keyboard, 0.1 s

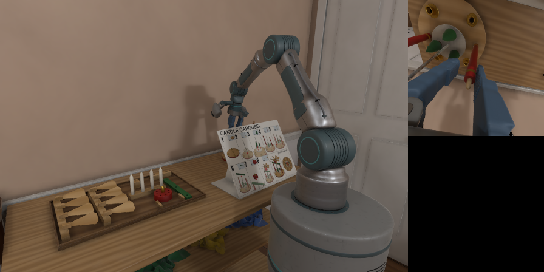R 153 321 1330, -11 98 18, -85 0 -53, 34. Base. Camera 507, 0 25 97, 100 0 0

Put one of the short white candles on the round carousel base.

> a1 r10 s1
